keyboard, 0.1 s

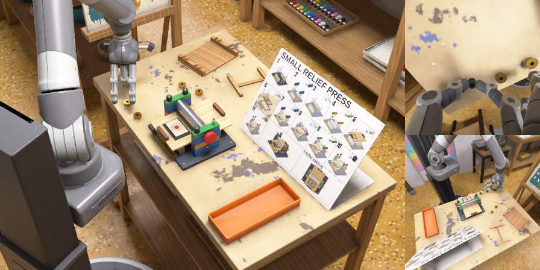R -265 1251 1519, 0 100 0, -3 0 -100, 12, tips 0 -20 175, 30 114 165, 0 15 178, -30 114 165. Base. Camera 1305, 0 71 71, 100 0 0

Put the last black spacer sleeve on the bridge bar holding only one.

> d11 r19 s10 x12 index 0 -2 1 ring 0 -2 1
